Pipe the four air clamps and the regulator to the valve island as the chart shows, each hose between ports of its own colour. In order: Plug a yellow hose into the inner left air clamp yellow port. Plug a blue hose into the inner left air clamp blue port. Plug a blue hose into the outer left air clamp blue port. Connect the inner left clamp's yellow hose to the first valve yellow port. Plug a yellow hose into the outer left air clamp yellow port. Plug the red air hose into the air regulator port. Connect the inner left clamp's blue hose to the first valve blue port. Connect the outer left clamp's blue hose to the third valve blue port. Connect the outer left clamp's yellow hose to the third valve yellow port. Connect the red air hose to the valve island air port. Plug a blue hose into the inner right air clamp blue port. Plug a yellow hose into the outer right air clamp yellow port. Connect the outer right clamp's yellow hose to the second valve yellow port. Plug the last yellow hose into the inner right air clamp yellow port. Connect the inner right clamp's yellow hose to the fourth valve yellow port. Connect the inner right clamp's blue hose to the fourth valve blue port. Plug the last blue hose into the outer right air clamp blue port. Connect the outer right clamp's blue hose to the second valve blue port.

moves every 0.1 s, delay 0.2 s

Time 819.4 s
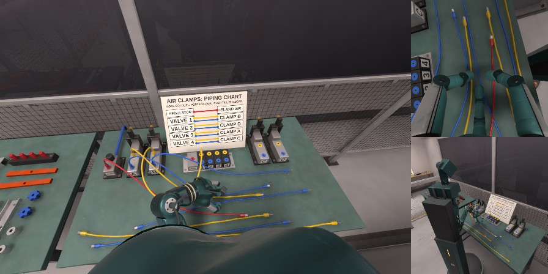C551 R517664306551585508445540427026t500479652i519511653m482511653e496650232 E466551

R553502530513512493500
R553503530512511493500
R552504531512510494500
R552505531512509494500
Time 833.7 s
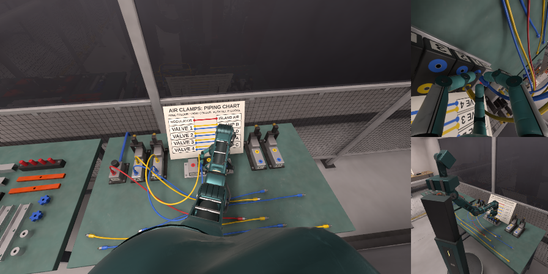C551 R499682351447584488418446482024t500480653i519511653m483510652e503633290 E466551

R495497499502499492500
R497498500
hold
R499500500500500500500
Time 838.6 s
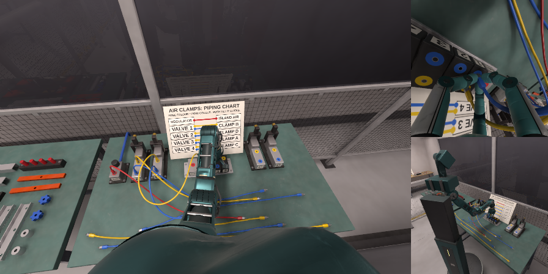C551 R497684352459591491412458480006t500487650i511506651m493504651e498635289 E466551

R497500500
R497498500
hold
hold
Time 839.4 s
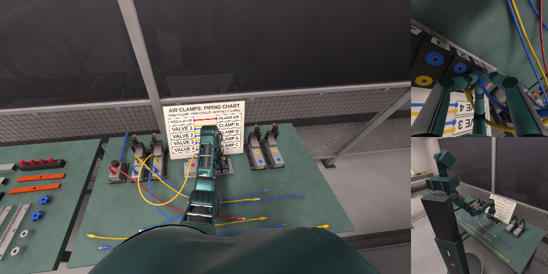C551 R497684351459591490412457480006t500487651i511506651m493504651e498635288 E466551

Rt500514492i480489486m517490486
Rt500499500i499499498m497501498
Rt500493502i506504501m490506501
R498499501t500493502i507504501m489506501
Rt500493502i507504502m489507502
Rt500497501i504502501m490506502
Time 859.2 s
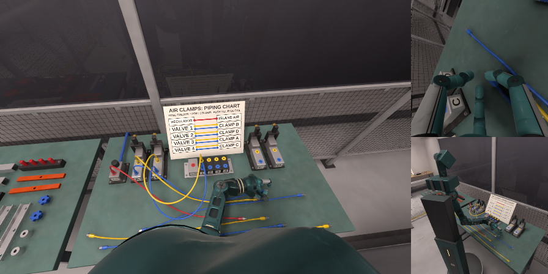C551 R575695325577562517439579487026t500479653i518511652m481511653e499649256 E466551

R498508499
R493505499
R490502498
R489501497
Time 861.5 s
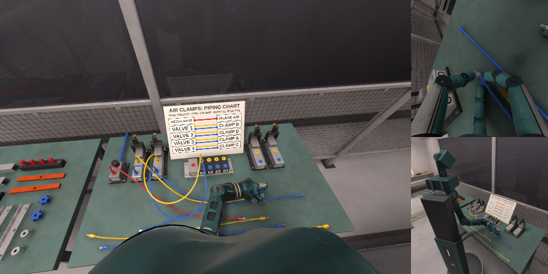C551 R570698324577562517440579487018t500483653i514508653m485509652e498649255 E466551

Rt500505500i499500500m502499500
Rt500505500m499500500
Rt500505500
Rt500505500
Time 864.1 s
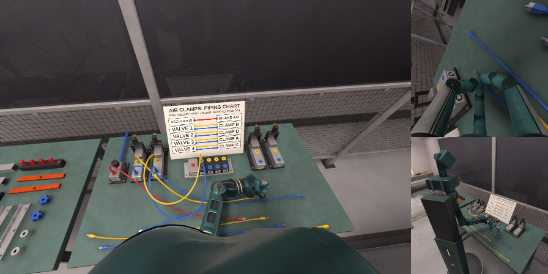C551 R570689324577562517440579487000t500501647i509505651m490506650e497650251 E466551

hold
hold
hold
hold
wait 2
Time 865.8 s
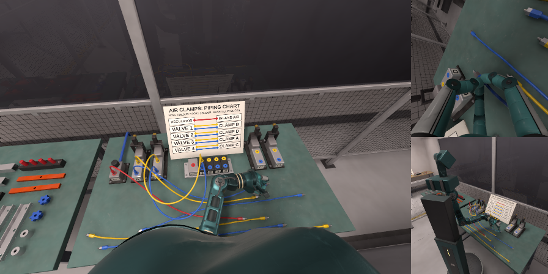C551 R566680327568572514430570486000t500501647i509505651m490506651e497649253 E466551

R470493522492502532500
R469494522491501534500
R468494521491500534500
R468493520492499535500
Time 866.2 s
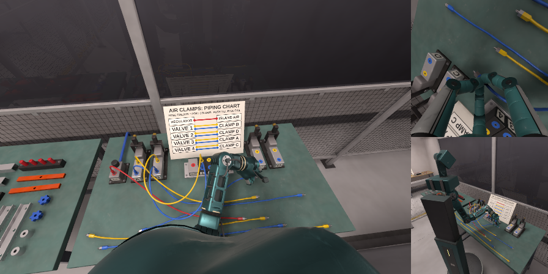C551 R552677335530595503406530483000t500501647i509505651m490506651e502645269 E466551

R469494520492499535500
R470496519492499535500
R470499519493500535500
R470502519495500534500
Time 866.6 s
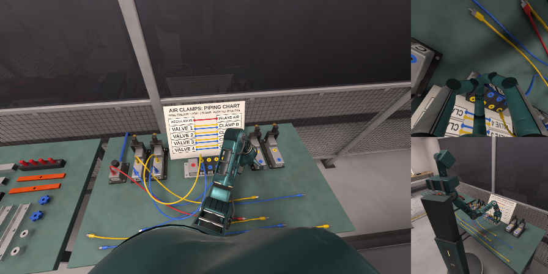C551 R535675344473596489406472481000t500501646i509505651m491505651e511635286 E466551

R472505518496500530500
R476507515497501525500
R482507511498501519500
R488506507499501512500
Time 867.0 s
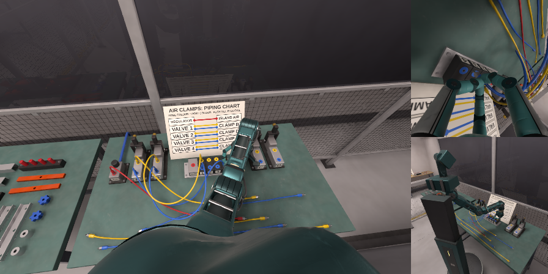C551 R524676351440578484424437483000t500501646i509505651m490506651e519624297 E466551

R493504504500501506500
hold
hold
hold
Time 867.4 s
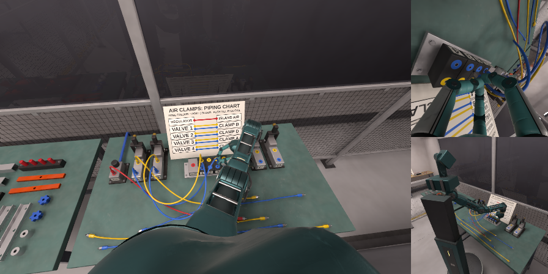C551 R520677353431570484432429484000t500501646i509505651m490506651e521620300 E466551

hold
R500500500
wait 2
R500502500499500502500
R501504500499500504500
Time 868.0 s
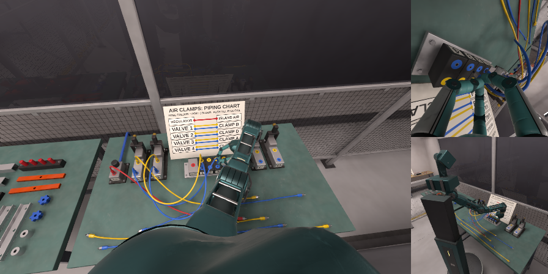C551 R520677353431570484431429484000t500501646i509505651m490506651e521620299 E466551

R501506501498500505500
R501508501498500505500
R501508500
R500508499
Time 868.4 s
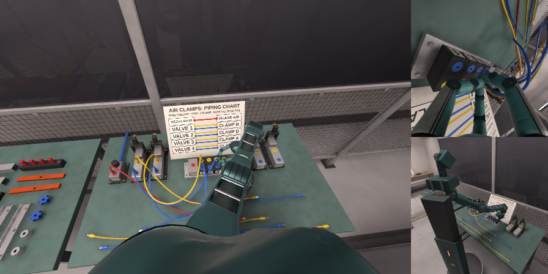C551 R520680353426564482437424486000t500502646i510506651m490506651e524614303 E466551

R500507500
R500507500
R500508500
R499508500
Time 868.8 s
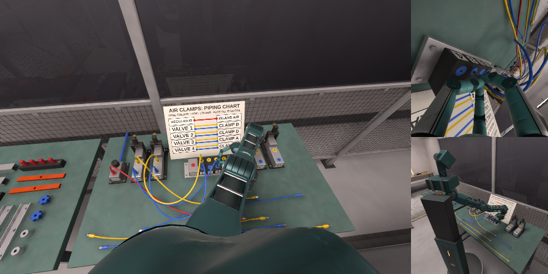C551 R521682354426564482437423486000t500502646i510506651m490506651e525611305 E466551

R499507500
hold
hold
hold
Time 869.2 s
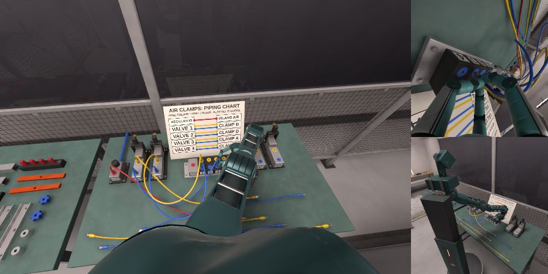C551 R521683354425564482437423486000t500502646i510506651m490506651e526610306 E466551

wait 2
R499503500t500515488i467481471m532482472
R499501500t500501497i481489486m518490487
R499500500500500497500t500485504i500500498m500500498
R498500499501500494500t500479506i507504501m493504501
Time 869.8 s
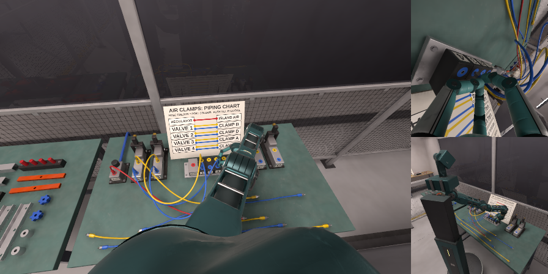C551 R521682353426564482437423486000t500502646i510506651m490506651e525611305 E466551

R496499499503500490500i509505502m492505502
R494497498504500487500i509505502m492505502
R493496498504500486500i504502501m496502501
R494497499503500486500m499500500
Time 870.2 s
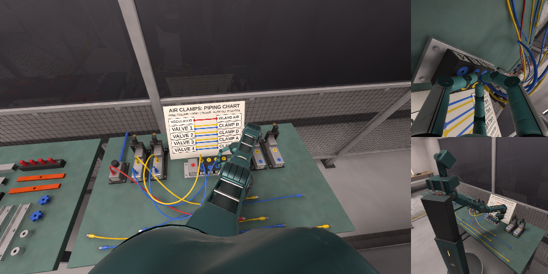C551 R520682353433573484429431484020t500482652i516509652m484509652e518622298 E466551

R494498499503500486500i499499500
R494497499503499487500
R496497499503499490500
R497498499502500493500
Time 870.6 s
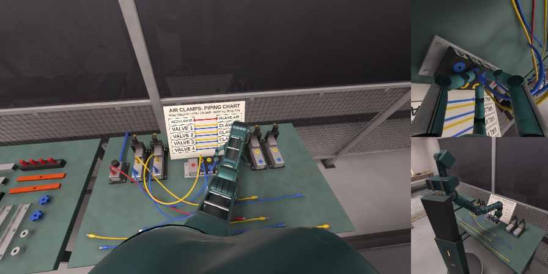C551 R518681353450586488416449481024t500480652i518510653m482510652e511630293 E466551

hold
R500500500500500499500
hold
hold
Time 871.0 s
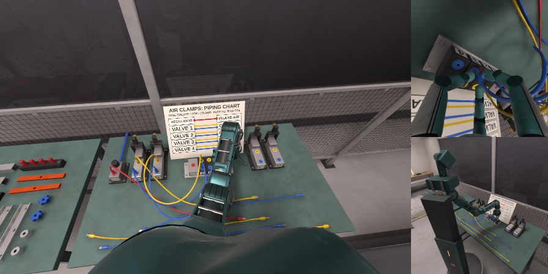C551 R517681352458590490412457479024t500480652i517510652m482510652e508631292 E466551

hold
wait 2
R500500498
R500500497
hold
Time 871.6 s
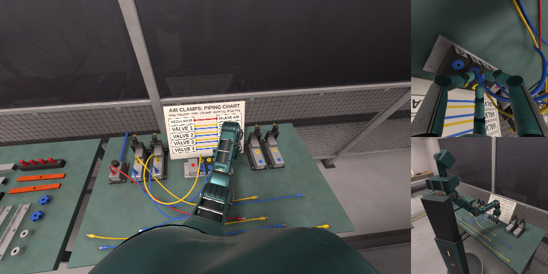C551 R517681352458590490412457479024t500480652i517510652m482510652e508632291 E466551

R500501499
hold
hold
Rt500502500i498499500m502499500
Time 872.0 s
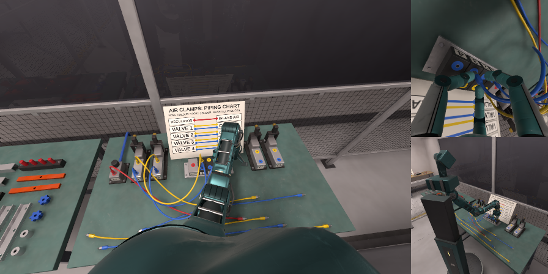C551 R517681352458590490412457479024t500480652i517510652m482510652e508632291 E466551

Rt500505500i496497500m504498500
hold
Rt500505500i495497500m504498500
Rt500505500i495497500m504498500
Rt500499500i495497500m504498500
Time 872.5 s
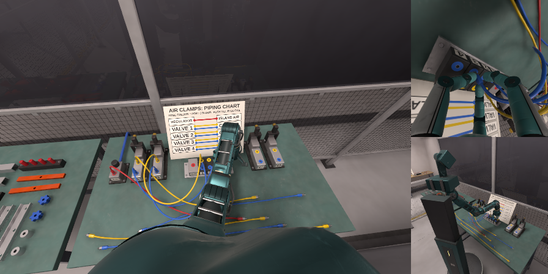C551 R517681352458590490412457479015t500485652i513508653m486508652e508632291 E466551

Rt500499500i495497500m504498500
Rt500507497i491495495m508495496
Rt500521489i477487482m523487484
R500500500t500531480i465480467m534480469
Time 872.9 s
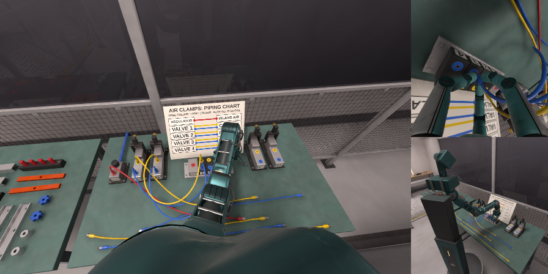C551 R517681352458590490412457479009t500486652i510506653m488507653e508632291 E466551

Rt500531478i464479464m536479465
Rm536480466
Rm535480467
Rt500529480
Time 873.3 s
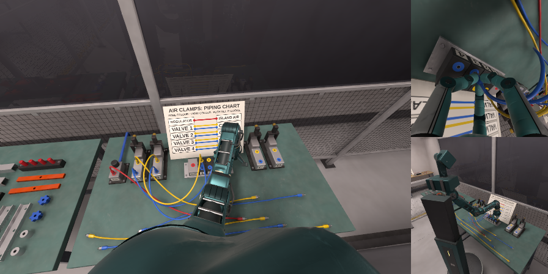C551 R517681351458590490412457479006t500489651i509505652m489506651e508632291 E466551

hold
R499500500
R499503501
R498507501
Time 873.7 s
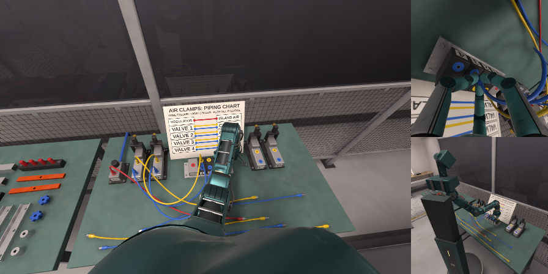C551 R518681352459590490412457479006t500489651i509505652m489506651e508632291 E466551

R497511501
R496514500i465481466
R496515500
R496514500
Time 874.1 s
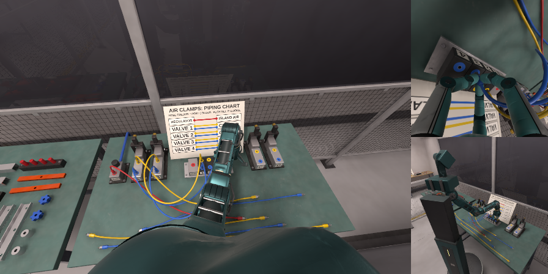C551 R518683353459591491412458479006t500489651i509505651m489506651e508632293 E466551

hold
hold
hold
R497509500
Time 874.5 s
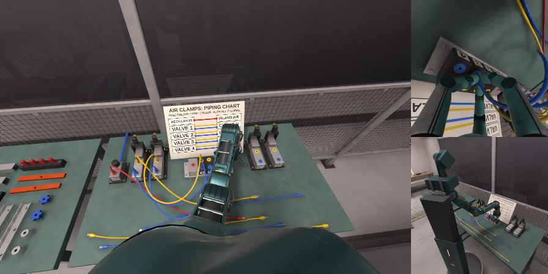C551 R518683353459591491412458479006t500490650i509505651m489506651e508632292 E466551

R497507500
R497504500
R497501500
R498500500
R498498500
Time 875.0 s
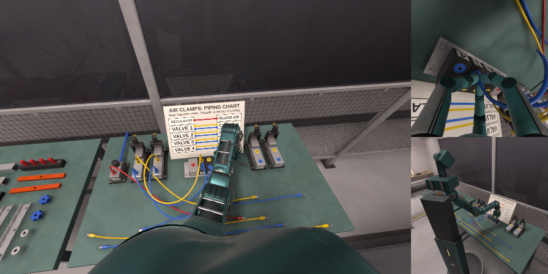C551 R518683353459591491412458479006t500489651i509505651m489506651e508632292 E466551

hold
hold
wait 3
Rt500516491i480488486m520488486
Rt500500501i499500500m501500500
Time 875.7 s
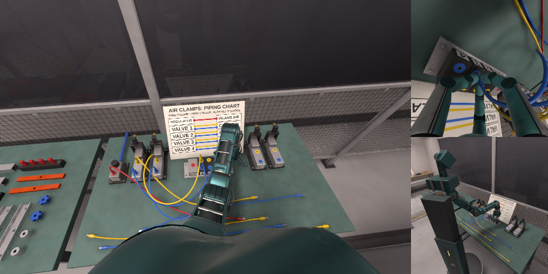C551 R518683352459591490412458480006t500489651i509505651m489506651e508632291 E466551

R499496500t500499500i501500500m499500500
R500492500t500499500i501501500m499501500
R502486501t500499499i501501499m499500499
R504480501t500499498i502501499m498501499
R508474502t500494500i506504500m495503500
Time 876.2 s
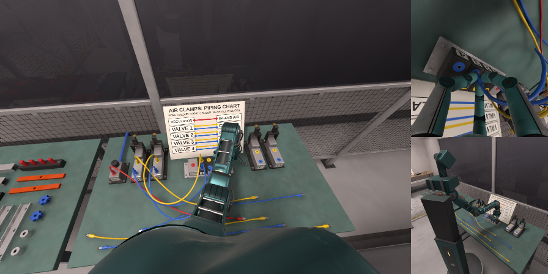C551 R518680352458590490412457479011t500486652i511506652m488507652e509631292 E466551

R512470503i506504501m495503501
R515466503502499499500t500495501
R517462504504499498500i503502501
R519462504506499497500t500498501
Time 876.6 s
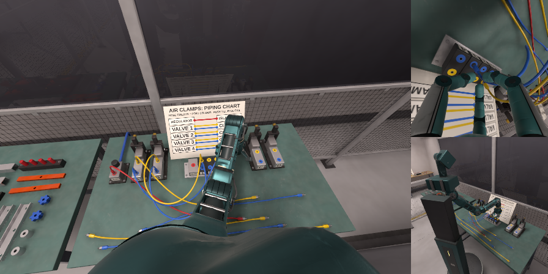C551 R522669353458591491412457479021t500481652i516509652m483510652e512628295 E466551

R520464504507498496500
R516473503506498496500
R510482502504499497500
R504492501
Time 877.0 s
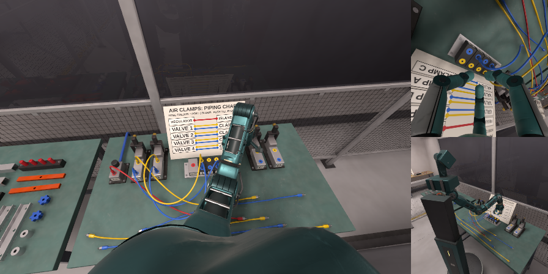C551 R530653355463593499410464473025t500479652i518510652m483510652e515625297 E466551

hold
hold
R501502497501501496500
R503505493501501491500
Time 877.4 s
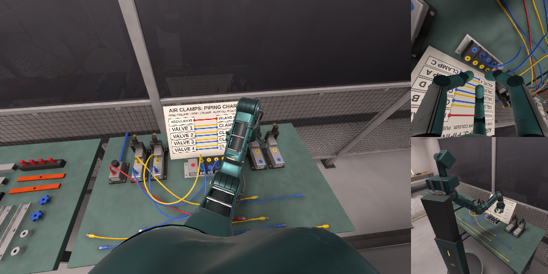C551 R532650355465594501410467472025t500479653i518510652m483510652e516624297 E466551

R505510486502502485500
R507513481502504479500
R508516475503505473500
R510518470504506468500
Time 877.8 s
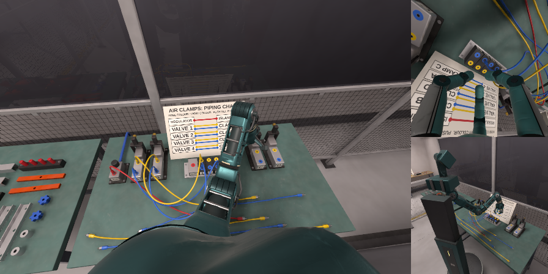C551 R534653351481598504405483474025t500479653i518510652m483510652e510631291 E466551

R511519467504506466500
R512519466504505466500
R512519465504504467500
R512519465504504467500
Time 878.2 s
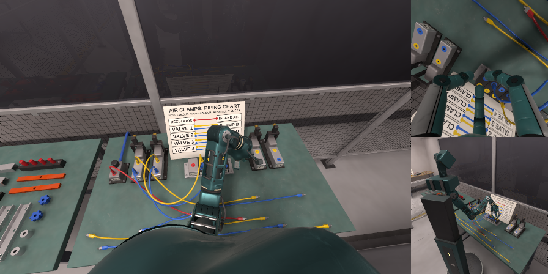C551 R540660339528596509406529483025t500479653i518510652m482510652e498644271 E466551

R512521469503503470500
R510526474503502475500
R507532481502501482500
R505535489501500489500
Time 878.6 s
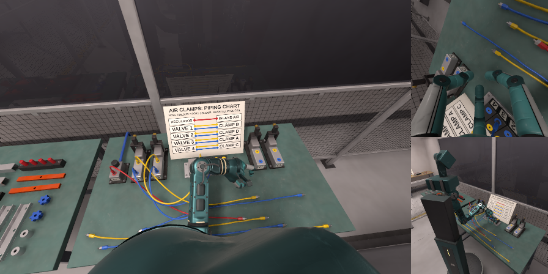C551 R547670323571570511431572490025t500479653i518510652m482510652e494650250 E466551

R503535495500500495500
R501533498
R499524500
R499515500
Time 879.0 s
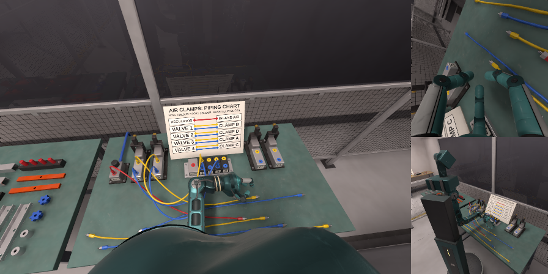C551 R548683320578562512439579491025t500479653i518510652m482510652e494650247 E466551

R500507500
hold
hold
hold
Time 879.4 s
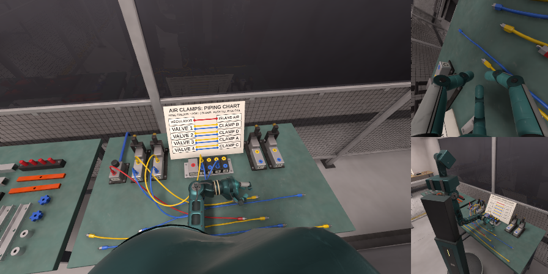C551 R548688320578562511439579491025t500479653i518510652m482510652e494650248 E466551

hold
hold
hold
hold
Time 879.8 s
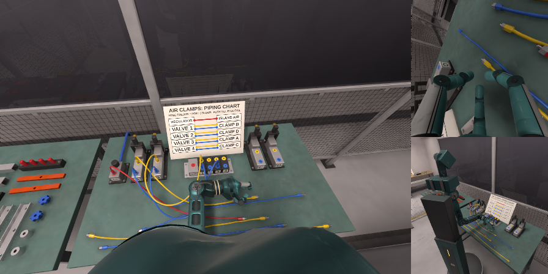C551 R548688320577562511439578491025t500479653i518510652m482510652e494650248 E466551

hold
hold
hold
R504503498
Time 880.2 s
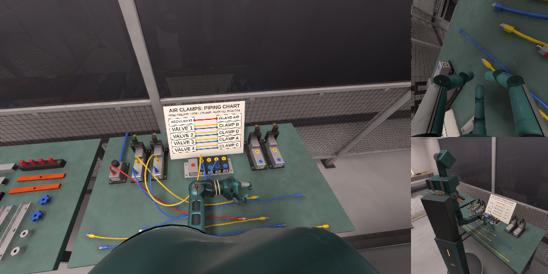C551 R548688320577562511438578491025t500479653i518510652m482510652e494650248 E466551

R510507496500499500500
R517511493
R521513492501498499500
R518513493501498499500
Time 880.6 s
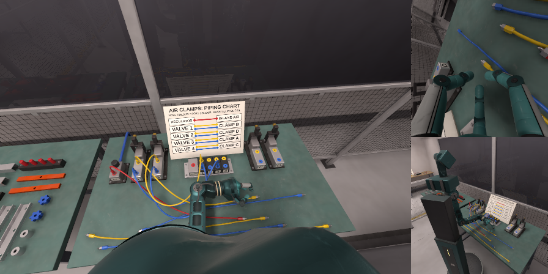C551 R551690319577562512439578490025t500479653i518510652m482510652e494650247 E466551

R511512497500498500500
R504508504500498500500
R500504509500497500500
R498501512500497500500
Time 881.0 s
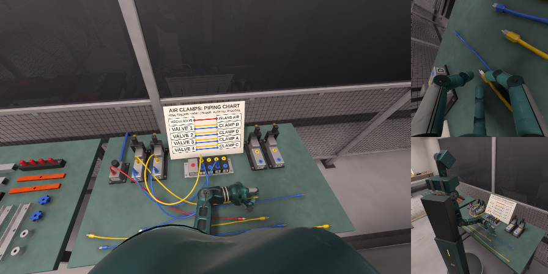C551 R558696317577562514439579489025t500479653i518510652m482510652e494650246 E466551

R498500511500497500500
R498500507
R499501501500499500500
R500503498
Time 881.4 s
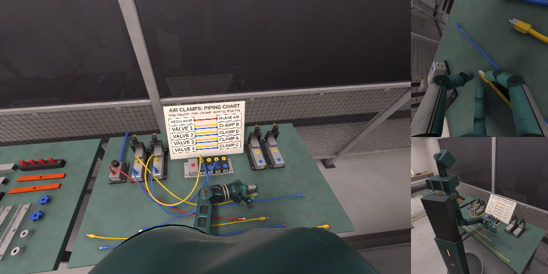C551 R557696322577562518440579486025t500479653i518510652m482510652e495650248 E466551

R501506497
R501506498
R501505499
hold
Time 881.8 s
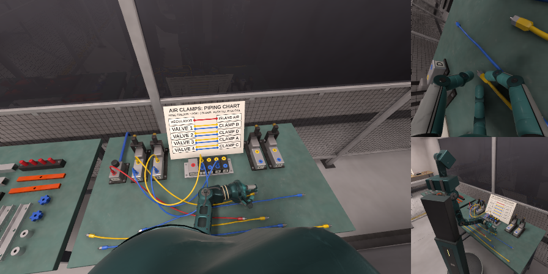C551 R557698321577562518440579486025t500479653i517510652m482510652e495650248 E466551

Ri502501501
Ri503502501m499501501
hold
hold
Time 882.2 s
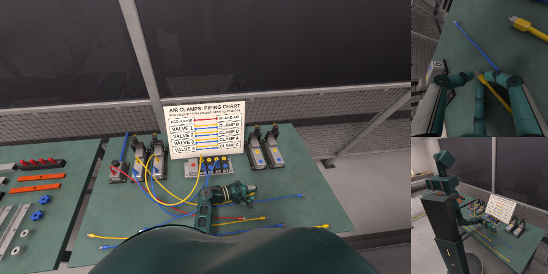C551 R557698321577562518440579486024t500479653i517510652m483510652e495650249 E466551

Ri504502501
Rm498501501
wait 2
Rt500505500i498499501m504498500
Ri497498501
Rt500505500m504498500
Rt500505500i496498500m504497500
Rt500505500i496497500m504498500
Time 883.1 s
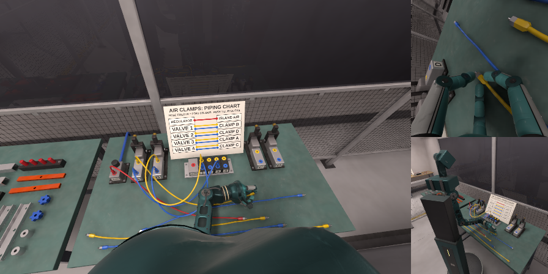C551 R557698321577562517440579486017t500483653i515508653m486508652e495650249 E466551

Rt500505500i499500500m502499500
Rt500505500m500500499
Rt500505500
Rt500505500
